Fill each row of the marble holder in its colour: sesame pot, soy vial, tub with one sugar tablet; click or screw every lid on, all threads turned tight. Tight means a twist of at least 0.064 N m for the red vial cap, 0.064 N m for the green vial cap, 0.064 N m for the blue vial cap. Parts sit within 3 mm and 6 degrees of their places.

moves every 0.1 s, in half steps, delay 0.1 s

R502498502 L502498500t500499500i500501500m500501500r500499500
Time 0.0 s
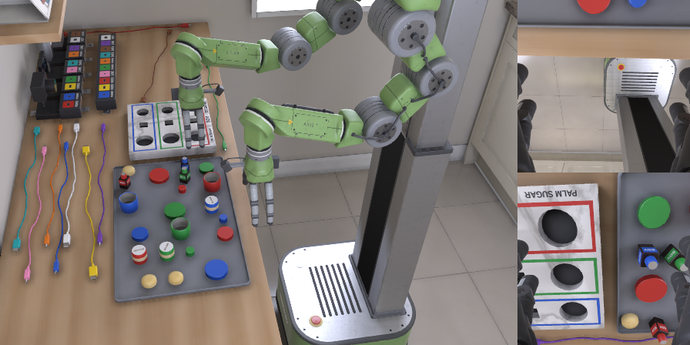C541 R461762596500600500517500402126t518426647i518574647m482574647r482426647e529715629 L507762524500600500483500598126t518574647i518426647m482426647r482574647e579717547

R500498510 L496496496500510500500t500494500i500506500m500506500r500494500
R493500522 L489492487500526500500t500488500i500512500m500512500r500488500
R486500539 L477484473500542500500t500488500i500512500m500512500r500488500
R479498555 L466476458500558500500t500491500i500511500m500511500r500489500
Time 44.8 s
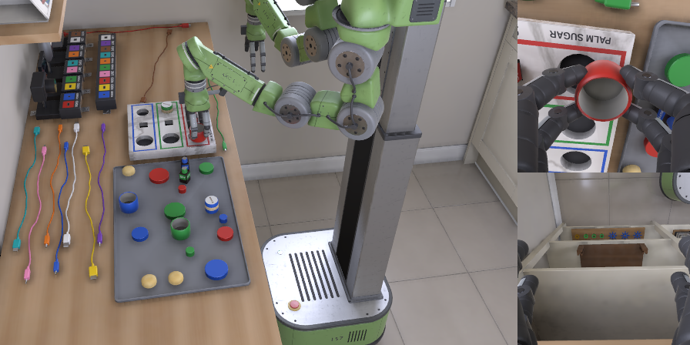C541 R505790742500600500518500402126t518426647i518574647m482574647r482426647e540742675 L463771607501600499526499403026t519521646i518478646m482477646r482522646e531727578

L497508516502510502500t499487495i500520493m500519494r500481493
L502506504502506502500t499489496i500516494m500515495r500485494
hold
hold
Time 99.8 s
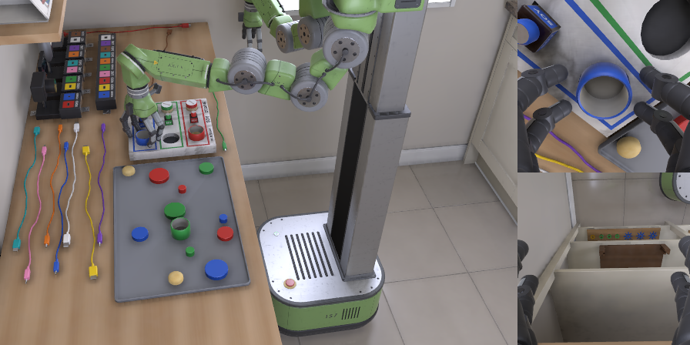C541 R502790766500600500518500402126t518426647i518574647m482574647r482426647e536744699 L423776605500600500583500444061t519538646i518461646m482461646r482538646e500714596

L515460469500494500500
L529470439502490500500
L538484414500488500500
L543494400500488500500
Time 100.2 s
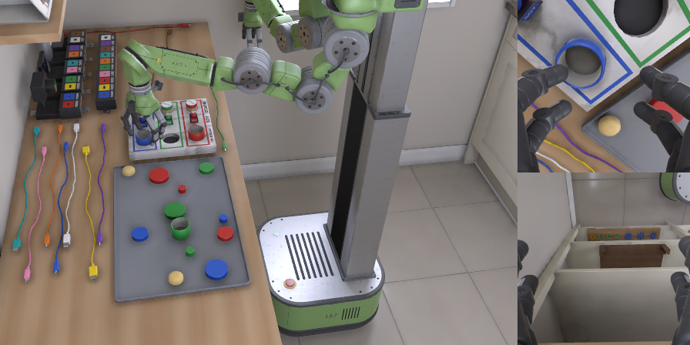C541 R502790766500600500518500402126t518426647i518574647m482574647r482426647e536744699 L428769593500600500586500449061t519538646i518461646m482461646r482538646e506712590

L545498400500488500500
L545500400500488500500
L543500400500486498500
L543500402500486498500
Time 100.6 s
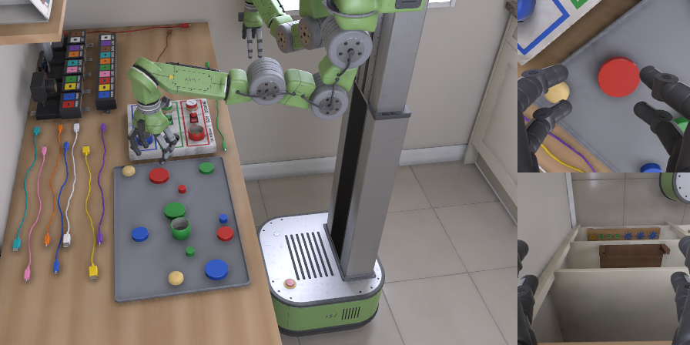C541 R502790766500600500518500402126t518426647i518574647m482574647r482426647e536744699 L437769571500600501591501458061t519538646i518461646m482461646r482538646e513714582

L543500402498488500500
L543498402498488500500
L543498402500488500500
L545500402500488498500
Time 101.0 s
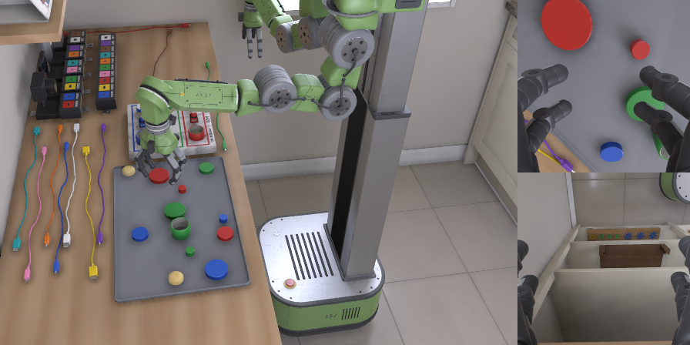C541 R502790766500600500518500402126t518426647i518574647m482574647r482426647e536744699 L445769550499600501594501466061t519538646i518461646m482461646r482538646e519715574

L543500400498486498500
L543500400498486500500
L543500404498488500500
L538500418498488500500
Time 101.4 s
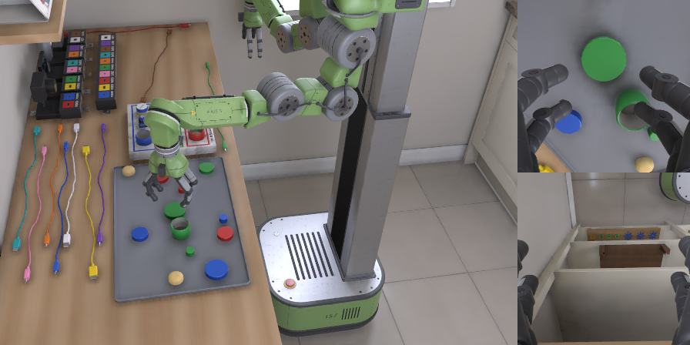C541 R502790766500600500518500402126t518426647i518574647m482574647r482426647e536744699 L454769528500600501597500476061t519538646i518461646m482461646r482538646e521715566

L529502435500488500500
L520504455500490500500
L513508473498492500500
L507504488
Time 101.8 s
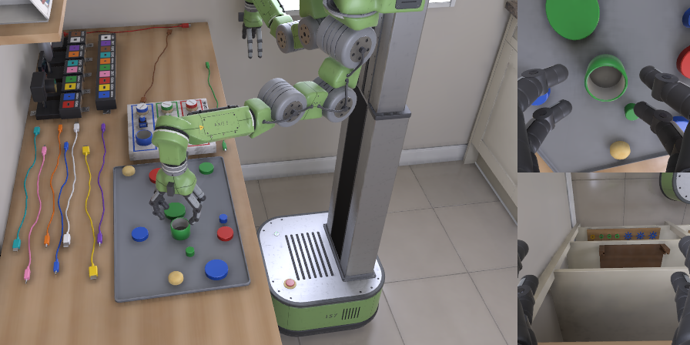C541 R502790766500600500518500402126t518426647i518574647m482574647r482426647e536744699 L458771518500600501599500483061t519538646i518461646m482461646r482538646e522715561

hold
hold
L502516500t500497500i500503500m500503500r500497500
L502532500t500495500i500505500m500505500r500495500
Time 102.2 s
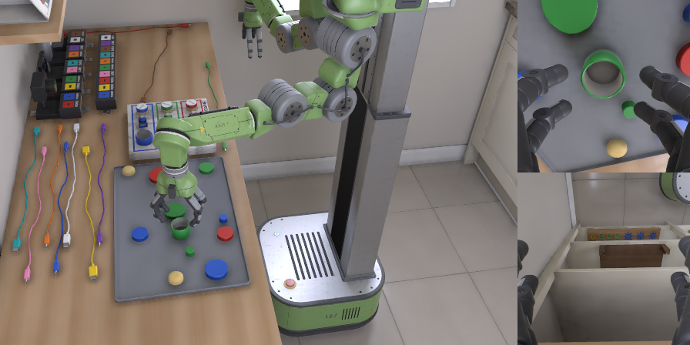C541 R502790766500600500518500402126t518426647i518574647m482574647r482426647e536744699 L459771517500600500599500484061t519538646i518461646m482461646r482538646e522715561

L502540500
L502536500500498500500t500495500i500505500m500505500r500495500
L502524502t500495500i500505500m500505500r500495500
L502512500t500495500i500505500m500505500
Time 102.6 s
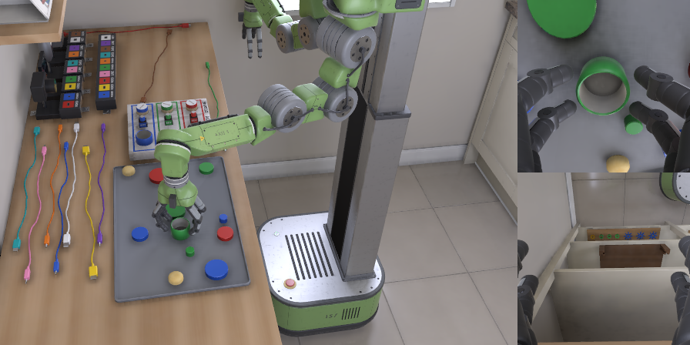C541 R502790766500600500518500402126t518426647i518574647m482574647r482426647e536744699 L459780517500600500599500484049t519532647i518467646m482467646r482532646e522719561

Lt500495500i500505500m500505500r500496500
Lt500495500i500505500m500505500r500496500
Lt500495500i500505500m500505500r500496500
Lt500495500i500505500m500505500r500496500
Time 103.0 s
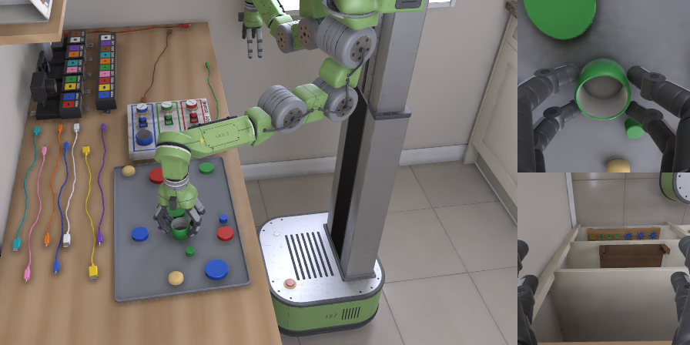C541 R502790766500600500518500402126t518426647i518574647m482574647r482426647e536744699 L459780517500600500599500484037t519526647i518473646m482473646r482527646e522719561

Lt500495500i500505500m500504500r500496500
L502496502t499500500i500505500m500505500r500496500
L502488502500504500500i500499500m500499500r500496500
L502478504500508500500t500499500i500501500m500501500r500500501
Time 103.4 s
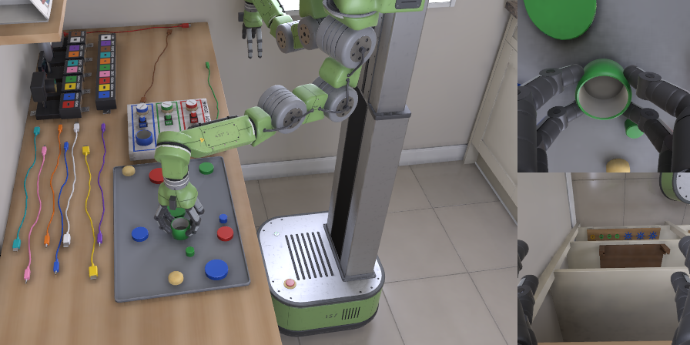C541 R502790766500600500518500402126t518426647i518574647m482574647r482426647e536744699 L459779517500600500599500483034t518525647i518475647m482475647r482524647e522719561

L497466520500510500500t500490497i500509497m500509497r500491497
L494462544500512500500t500486496i500518494m500518494r500484495
L489468572500514500500t500486496i500519494m500519494r500483494
L486478593500514500500t500486495i500520493m500519493r500483494
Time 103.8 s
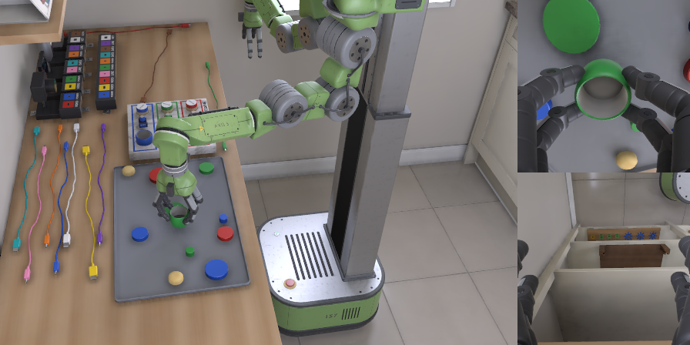C541 R502790766500600500518500402126t518426647i518574647m482574647r482426647e536744699 L457773524500600500597500476030t518522646i518476646m482477646r482522646e523717564

L483486601500514500500t500485495i500521493m500521493r500481493
L481492603502514500500t500483494i500524492m500523492r500478492
L481496603502514500500t500483493i500524490m500524491r500477491
L481498603502514500500i500524491
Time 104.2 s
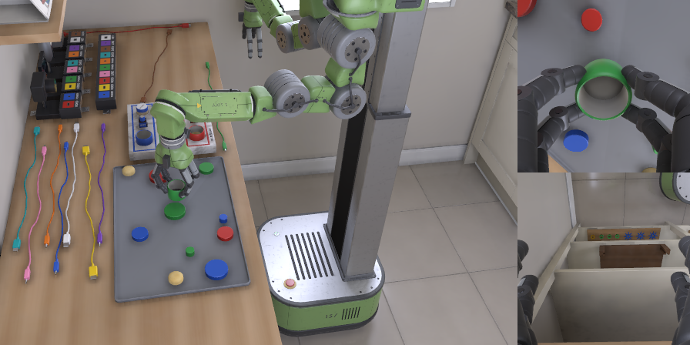C541 R502790766500600500518500402126t518426647i518574647m482574647r482426647e536744699 L453771548500600499593500464028t519522646i518477646m482478646r482522646e525716575

L481498601502514500500
L483498601502514500500
L483498601502512500500
L483498603500512500500
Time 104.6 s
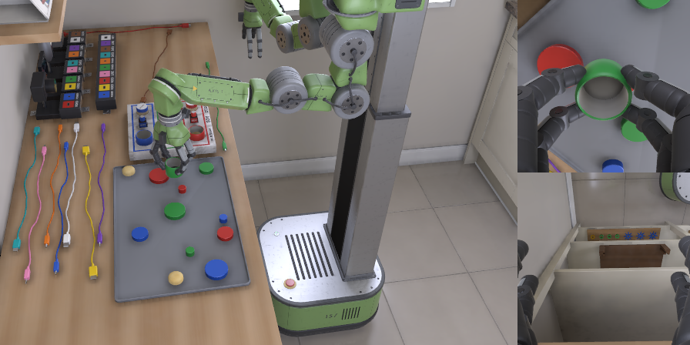C541 R502790766500600500518500402126t518426647i518574647m482574647r482426647e536744699 L449770571500600500589500455028t519521646i518477646m482478646r482522646e525718583

L483498603500514500500
L483498601502514500500
L481500599502514500500
L482500595502514500500
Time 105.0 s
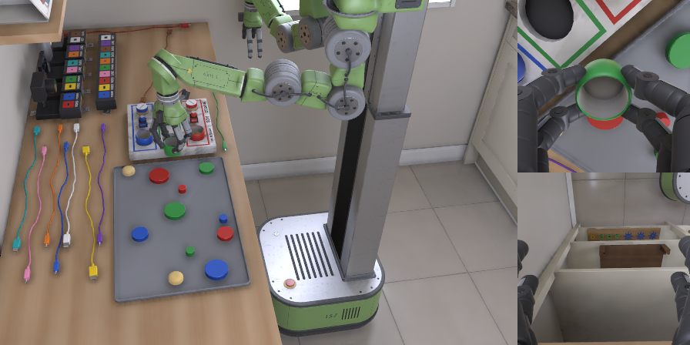C541 R502790766500600500518500402126t518426647i518574647m482574647r482426647e536744699 L446770591500600499585500447028t519521646i518477646m482478646r482522646e523718588

L486502579502514500500
L491502562502514500500
L496506538502512500500
L499508520502508502500
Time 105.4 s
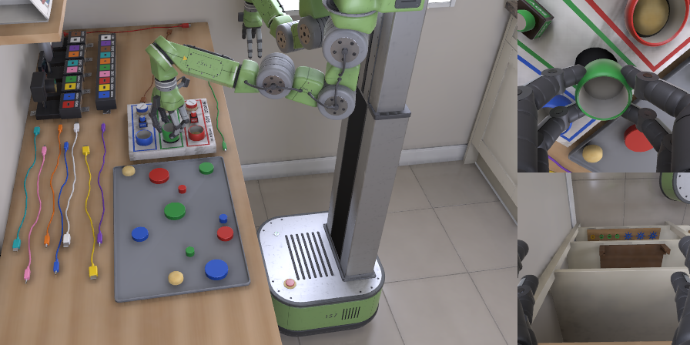C541 R502790766500600500518500402126t518426647i518574647m482574647r482426647e536744699 L443771608501600499579499438028t519521646i518477646m482478646r482522646e518717595

L502506506
L502502500
hold
hold
hold
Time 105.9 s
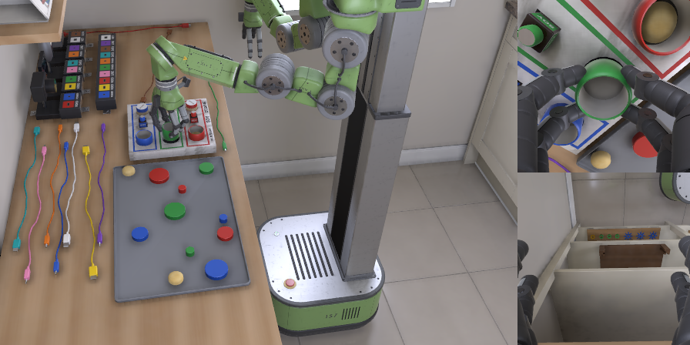C541 R502790766500600500518500402126t518426647i518574647m482574647r482426647e536744699 L442772609500600500578500437028t519521646i518477646m482478646r482522646e518717596

hold
L502498496
hold
L502498496
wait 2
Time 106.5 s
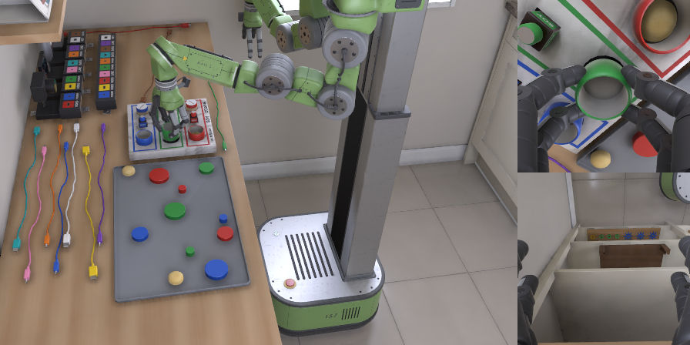C541 R502790766500600500518500402126t518426647i518574647m482574647r482426647e536744699 L442772608500600500578500437028t519521646i518477646m482478646r482522646e518717596

hold
L502504500
L500510500500502500500
L498512498
L498512496500500500500
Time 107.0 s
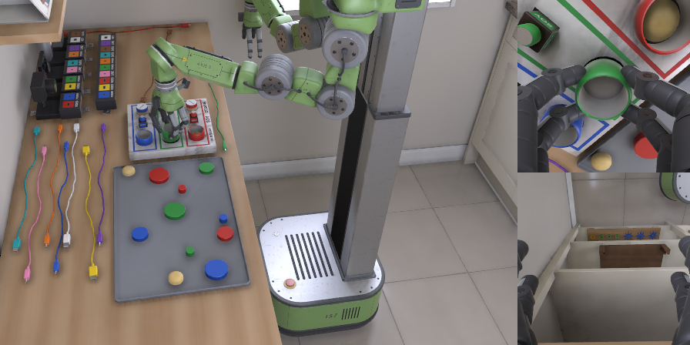C541 R502790766500600500518500402126t518426647i518574647m482574647r482426647e536744699 L442774608500600500577500436028t519521646i518477646m482478646r482522646e518718596

L502508496
L506502496t498484494i501524491m501522492r501477491
L508502498
L508502502i501524491m501523492r501477491
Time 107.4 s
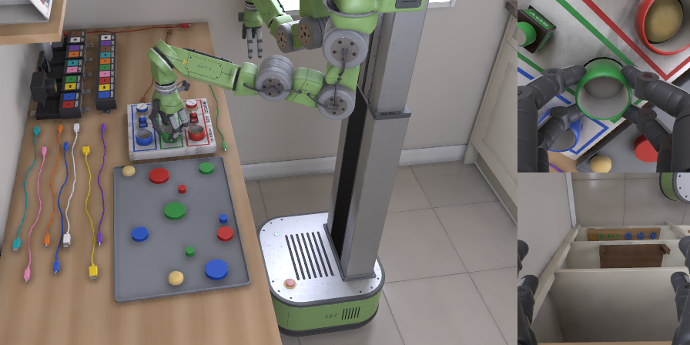C541 R502790766500600500518500402126t518426647i518574647m482574647r482426647e536744699 L442775608500600500577500437028t519521646i518478646m482478646r482522646e518719596

L502500504i501524491m501523491r501477491
L498500504
L500504500
L502508496
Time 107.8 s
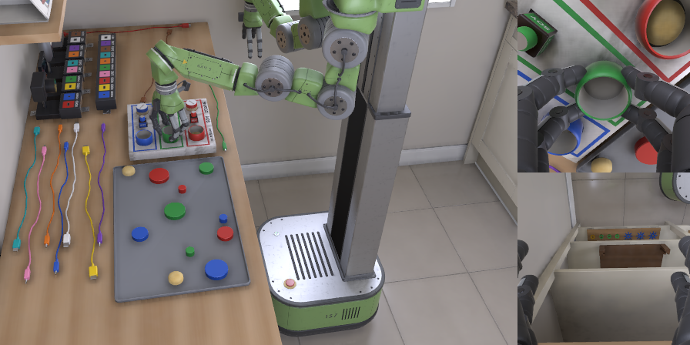C541 R502790766500600500518500402126t518426647i518574647m482574647r482426647e536744699 L442776609500600500577500437028t519522646i518478646m482478646r482522646e518719596

L502510496
L502508496
Le496518502
hold
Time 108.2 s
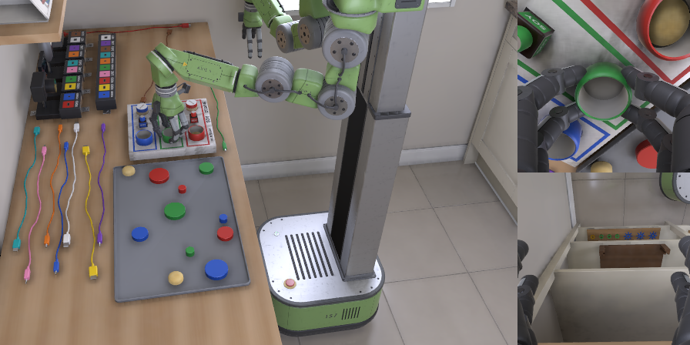C541 R502790766500600500518500402126t518426647i518574647m482574647r482426647e536744699 L442777608500600500577500436028t519522646i518478646m482478646r482522646e518720596

hold
Le496508502
hold
hold
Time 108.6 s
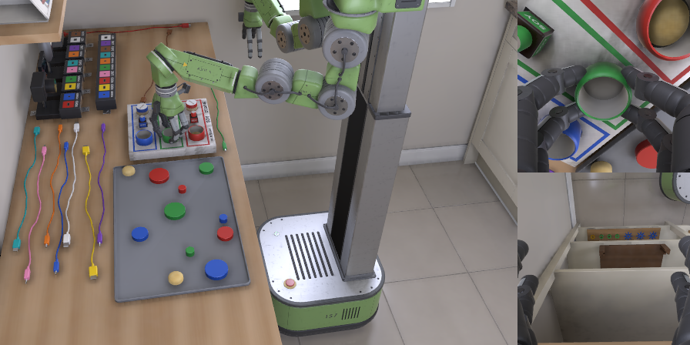C541 R502790766500600500518500402126t518426647i518574647m482574647r482426647e536744699 L442777608500600500577500437028t519522646i518477646m482477646r482522646e518721596

Lt500488496i501518494m501518494r501482494
Lt500496499i500506499m500506499r500494499
L502500498t500501500i500499500m500499500r500501500
Lt500501500i500499500m500499500r500501500
Lt500502500i500499500m500499500r500502500
Lt500502500i500498500m500498500r500502500
Lt499506500i500495500m500495500r500506500
Lt499511500i500490500m500490500r500510500
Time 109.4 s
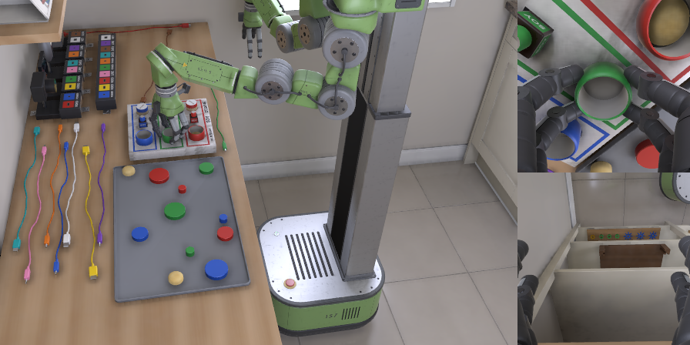C541 R502790766500600500518500402126t518426647i518574647m482574647r482426647e536744699 L442778608500600500577500437036t519526646i518474647m482474646r482526646e518721596

Lt499509500i500492500r500508500
Lt500505500i500495500m500495500
L502496498
L502486498
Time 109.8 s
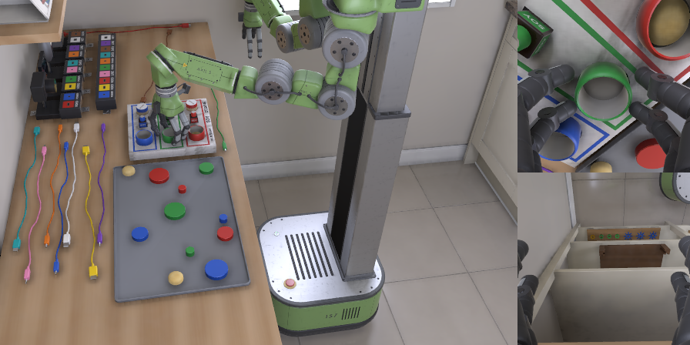C541 R502790766500600500518500402126t518426647i518574647m482574647r482426647e536744699 L442778608500600500577500437052t518534646i518466647m482466646r482533646e518721596

L502476498
L505464488500496500500
L507458472500492500500
L511470438500488500500
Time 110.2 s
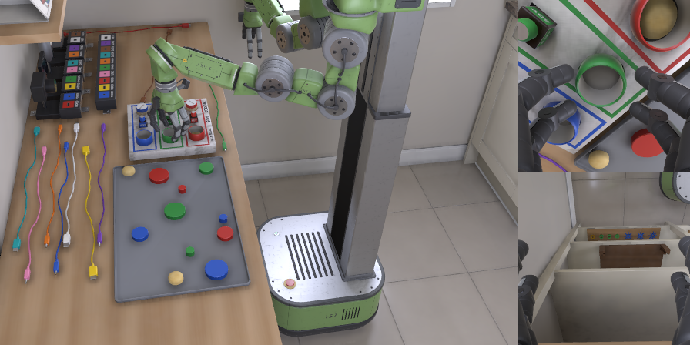C541 R502790766500600500518500402126t518426647i518574647m482574647r482426647e536744699 L442772607500600500578500438052t518534646i518466647m482466646r482534646e518719595

L514488405500486500500
L519498389500486498500
L519500387500484498500
L517498389500484500500
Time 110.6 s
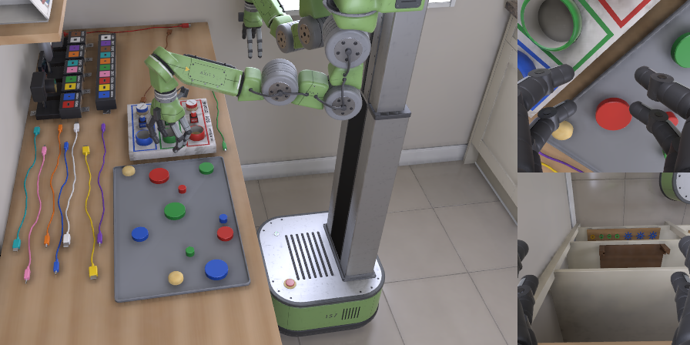C541 R502790766500600500518500402126t518426647i518574647m482574647r482426647e536744699 L445769587500600500584500446052t518534646i518466647m482466646r482534646e521718589

L517500391498484500500
L517498391498486500500
L519498391498486500500
L519500391498484500500
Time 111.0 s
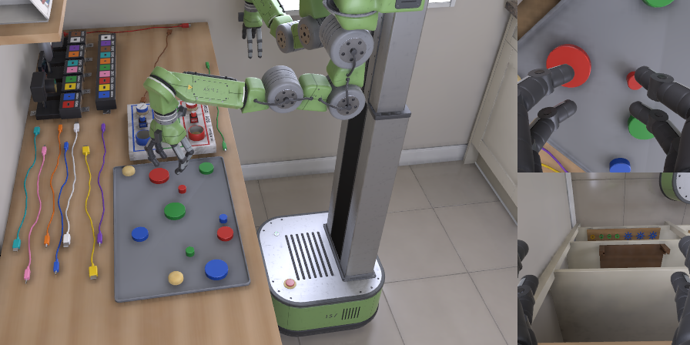C541 R502790766500600500518500402126t518426647i518574647m482574647r482426647e536744699 L449769560500600500591500458052t518534646i518466647m482466646r482534646e522717579

L519500391500484500500
L517498391500484502500
L517498391498484500500
L517500391498486500500
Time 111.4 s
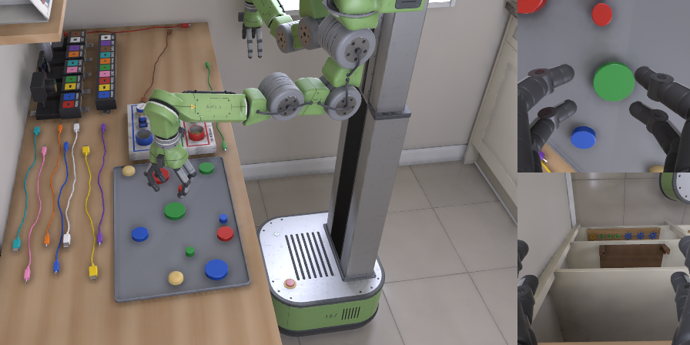C541 R502790766500600500518500402126t518426647i518574647m482574647r482426647e536744699 L452769536501600501595500469052t518534646i518466647m482466646r482534646e520717569

L517498391498486500500
L519498391498484500500
L517498391498484502500
L517500391498484502500
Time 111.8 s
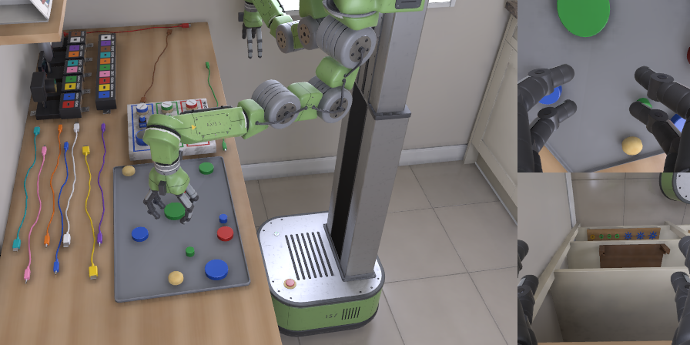C541 R502790766500600500518500402126t518426647i518574647m482574647r482426647e536744699 L455769515501600501598499479052t518534646i518466647m482466646r482534646e518715560

L517500393498486500500
L517498393498486500500
L517500397498484502500
L514512415498484502500
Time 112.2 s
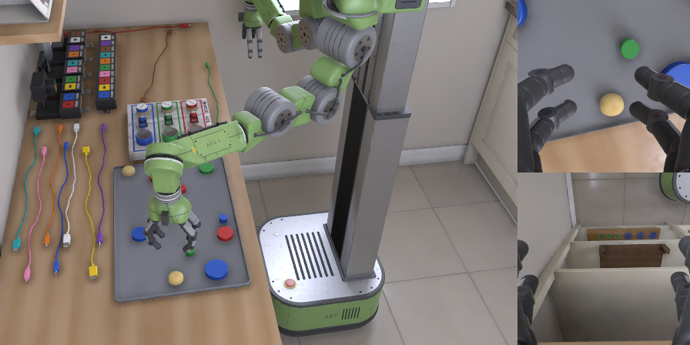C541 R502790766500600500518500402126t518426647i518574647m482574647r482426647e536744699 L458770489501600501600499491052t518534646i518466647m482466646r482534646e513709542

L509524438498486502500
L506528466496488500500
L501524488496490500500
L500514500
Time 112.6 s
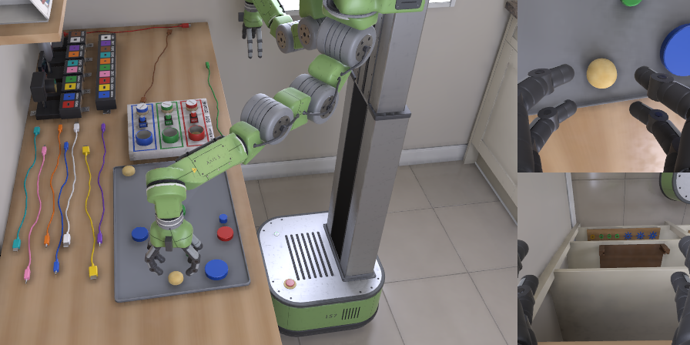C541 R502790766500600500518500402126t518426647i518574647m482574647r482426647e536744699 L460775480501600501600499501052t518534646i518466647m482466646r482534646e512709536

hold
hold
hold
hold
hold
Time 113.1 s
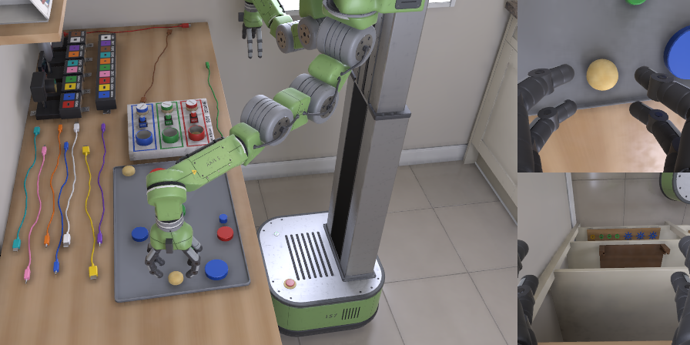C541 R502790766500600500518500402126t518426647i518574647m482574647r482426647e536744699 L460776480501600500600499501052t518534646i518466647m482466646r482534646e512709536

L500498504
L500498506
L500498504
hold
hold
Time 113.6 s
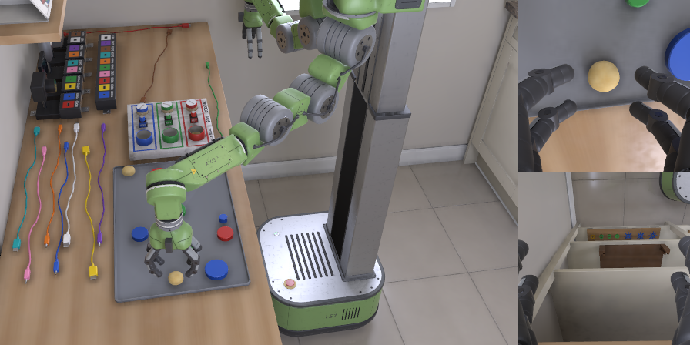C541 R502790766500600500518500402126t518426647i518574647m482574647r482426647e536744699 L459776480501600500600499501052t518534646i518466647m482466646r482534646e512709536

L502512502t500498500i500502500m500502500r500498500
L502528500500500502500t500495500i500505500m500505500r500495500
L502536500
L502532500t500495500i500505500m500505500r500496500
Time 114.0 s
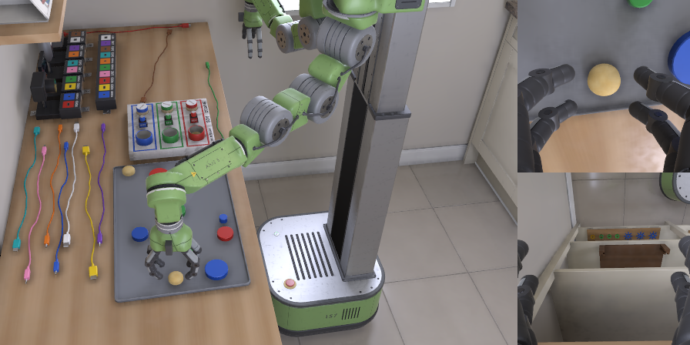C541 R502790766500600500518500402126t518426647i518574647m482574647r482426647e536744699 L459779480500600500600500501049t518532646i518468647m482468646r482532646e512711536

L502522502t500495500i500505500m500505500r500496500
L502510502t500495500i500505500m500505500r500496500
L502502502500500500500t500495500i500505500m500505500r500496500
Lt500495500i500505500m500505500r500496500
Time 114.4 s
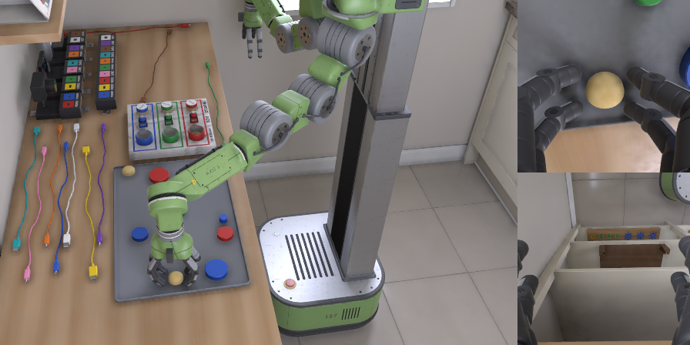C541 R502790766500600500518500402126t518426647i518574647m482574647r482426647e536744699 L459784480500600500600500501036t518526646i518474647m482473646r482527646e512713536

Lt500495500i500505500m500505500r500496500
Lt500495500i500505500m500505500r500496500
Lt500495500i500505500m500505500r500496500
Lt500495500i500505500m500505500r500496500
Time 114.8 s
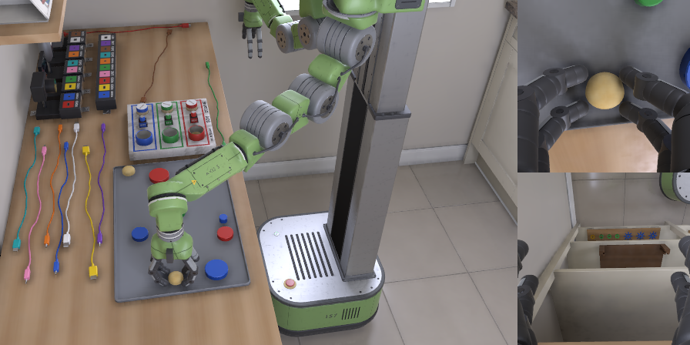C541 R502790766500600500518500402126t518426647i518574647m482574647r482426647e536744699 L459784480500600500600500501024t518519646i518480647m482479646r482522646e512713536

Lt500495500i500505500m500505500r500496500
Lt500495500i500505500m500505500r500496500
Lt500501500i500505500m500499500r500496500
Lt500501500i500501500m500499500r500496500
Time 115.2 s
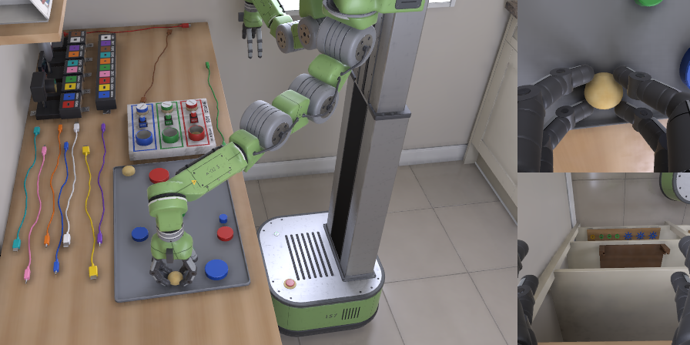C541 R502790766500600500518500402126t518426647i518574647m482574647r482426647e536744699 L459784480500600500600500501015t518515647i518484647m482483647r482518646e512713536

Lt500498499i500502499m500502499r500499500
L502498500t500493498i500507497m500508497r500495498
L502488502500504500500t500490497i500512496m500513496r500490496
L502476506500508500500t500490496i500514494m500515495r500487495
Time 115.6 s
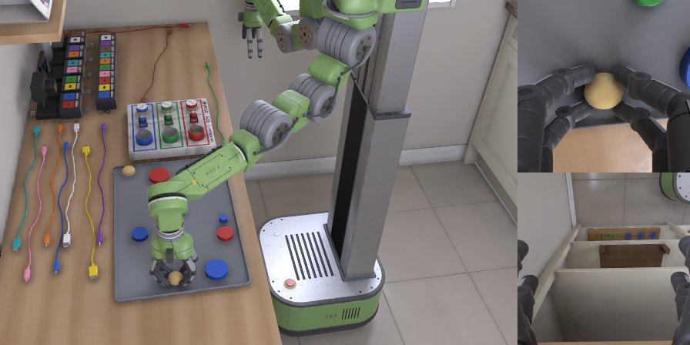C541 R502790766500600500518500402126t518426647i518574647m482574647r482426647e536744699 L459784480500600500600500501014t518515647i518485647m482483646r482517646e512713536

L495464522500512500500i500513495
L490460544500514500500i500510496r500487495
L481464571500514500500r500488496
L476470593500516500500
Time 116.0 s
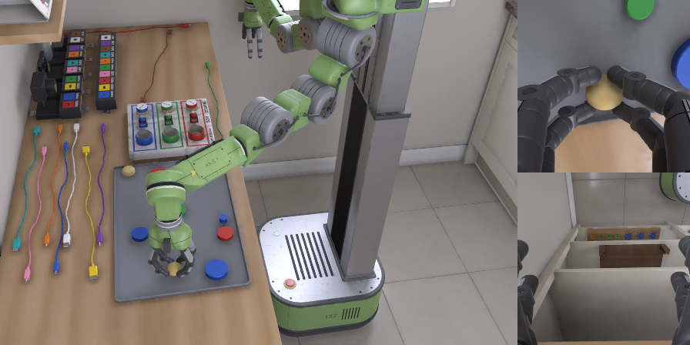C541 R502790766500600500518500402126t518426647i518574647m482574647r482426647e536744699 L457777486500600500600500492003t519510645i518490645m482485646r482516646e513712542

L471478605500516500500
L469486605502516500500
L469492605502516500500
L471494605502516498500
